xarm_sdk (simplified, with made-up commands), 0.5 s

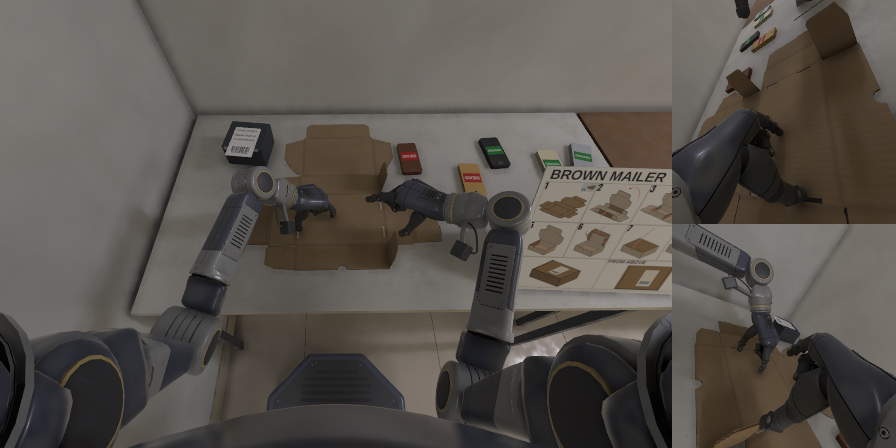R 446 -115 132, 16 44 -88, 54 71 45, 64, tips 15 -5 124, 14 103 124, 6 43 75, -10 40 66, -21 39 60. L 505 51 15, 2 -2 -100, -42 91 -2, 55, tips 15 1 124, 15 -95 126, 6 -44 74, -10 -41 66, -21 -39 60. Base. Head 0 59. Camera 98 0 682, 51 0 -86, 0 -100 0
right.set_servo_cartesian([446.1, -114.6, 131.8, 153.0, -7.2, 146.7])
right.set_gripper_position(563)
right.move_thumb(15.5, -5.4, 124.2)
right.move_index(14.2, 102.9, 124.2)
right.move_middle(6.3, 43.5, 74.5)
right.move_ring(-9.9, 40.1, 65.9)
right.move_little(-21.3, 39.3, 59.8)
left.set_servo_cartesian([505.1, 51.4, 15.1, -178.6, 0.6, -155.1])
left.set_gripper_position(487)
left.move_thumb(15.0, 0.9, 124.3)
left.move_index(15.0, -94.6, 125.6)
left.move_middle(6.1, -43.6, 74.2)
left.move_ring(-10.1, -40.6, 66.2)
left.move_little(-21.4, -39.2, 59.7)
base.move(0.0, 0.0, 0.0)
head.move(0.0, 59.2)

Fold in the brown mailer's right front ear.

right.set_servo_cartesian([446.7, -114.6, 131.4, 153.0, -7.2, 146.7])
right.set_gripper_position(634)
right.move_thumb(15.4, -12.3, 122.8)
right.move_index(14.9, 105.1, 123.8)
right.move_middle(6.4, 43.5, 74.8)
right.move_ring(-9.9, 40.1, 65.7)
right.move_little(-21.1, 39.4, 59.8)
left.set_servo_cartesian([502.0, 52.0, 5.8, -179.4, 0.1, -155.0])
left.set_gripper_position(488)
left.move_thumb(18.6, 1.9, 124.8)
left.move_index(16.1, -93.1, 125.2)
left.move_middle(6.1, -43.7, 74.2)
left.move_ring(-10.5, -41.0, 65.4)
left.move_little(-21.1, -39.3, 59.8)
base.move(0.0, 0.1, 0.0)
